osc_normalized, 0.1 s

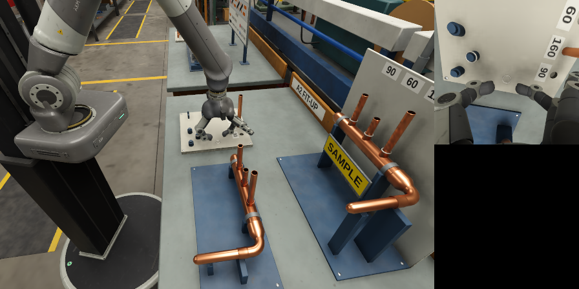R 474 200 28, 0 0 -100, 88 48 0, 39, tips 0 -35 160, 30 122 159, 0 27 160, -30 125 157. Camera 597 -474 587, -14 74 -66, 98 18 -1

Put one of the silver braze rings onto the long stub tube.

[0.005, 0.001, -0.038, 0.000, 0.000, 0.000, 0.57, 0.000, 0.000, 0.000, 0.000, 0.000, 0.000, 0.000, 0.000, 0.000, 0.000, 0.000, 0.000]
